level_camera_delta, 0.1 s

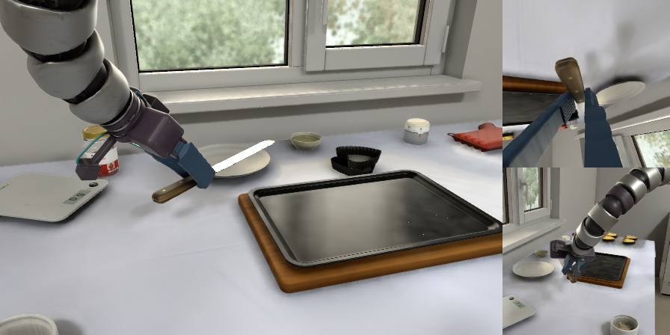R -103 282 641, 40 72 56, -77 -6 63, 22. Camera 370, 0 39 92, 100 1 0

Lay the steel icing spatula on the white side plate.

R505500552499485503494
